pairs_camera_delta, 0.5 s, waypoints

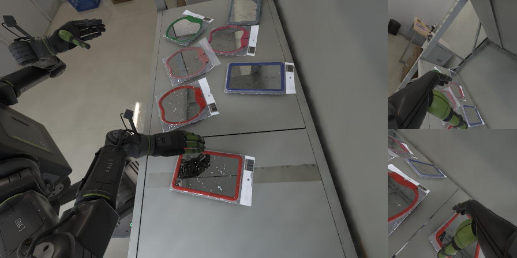R -30 57 645, 39 34 86, 89 -36 -26, 96, tips 15 -12 123, 21 106 124, 4 106 125, -13 107 122, -28 104 102. L -337 -319 643, 99 12 -5, -13 88 -45, 96, tips 15 12 123, 21 -106 124, 4 -106 125, -13 -107 122, -28 -104 102. Camera 648, -19 -44 -88

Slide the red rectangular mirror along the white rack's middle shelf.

R: position x=-4 y=+7 z=+11 rotation rx=-20.2 ry=-0.6 rz=-4.4 thumb thumb_x=+0 thumb_y=+0 thumb_z=+0 | L: position x=+0 y=+0 z=+0 rotation rx=+0.0 ry=+0.1 rz=+0.0
